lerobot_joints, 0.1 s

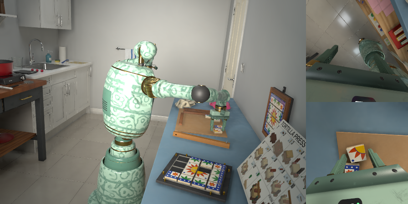R joints 122 72 -120 104 -114 94 111, 469 -413 28, -1 0 -100, -94 33 0, 66. L joints 118 86 -80 138 160 -134 106, 320 340 166, 0 0 -100, 0 -100 0, 110. Torso joints 248. Base. Camera -559 -1510 569, 44 86 -26, 90 -44 7
{"right_j1.pos": 122.0, "right_j2.pos": 71.8, "right_j3.pos": -120.2, "right_j4.pos": 104.2, "right_j5.pos": -114.4, "right_j6.pos": 93.6, "right_j7.pos": 111.4, "right_grip.pos": 60, "left_j1.pos": 118.0, "left_j2.pos": 85.6, "left_j3.pos": -80.5, "left_j4.pos": 138.3, "left_j5.pos": 160.3, "left_j6.pos": -134.2, "left_j7.pos": 105.5, "left_grip.pos": 100, "t1.pos": 248.3, "forward.pos": 0.0, "left.pos": 0.0, "turn_left.pos": 0.0}

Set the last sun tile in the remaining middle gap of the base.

{"right_j1.pos": 121.9, "right_j2.pos": 71.7, "right_j3.pos": -120.1, "right_j4.pos": 104.0, "right_j5.pos": -114.4, "right_j6.pos": 93.5, "right_j7.pos": 111.4, "right_grip.pos": 39, "left_j1.pos": 117.9, "left_j2.pos": 85.6, "left_j3.pos": -80.5, "left_j4.pos": 138.3, "left_j5.pos": 160.3, "left_j6.pos": -134.2, "left_j7.pos": 105.5, "left_grip.pos": 100, "t1.pos": 248.3, "forward.pos": 0.1, "left.pos": 0.0, "turn_left.pos": 0.0}
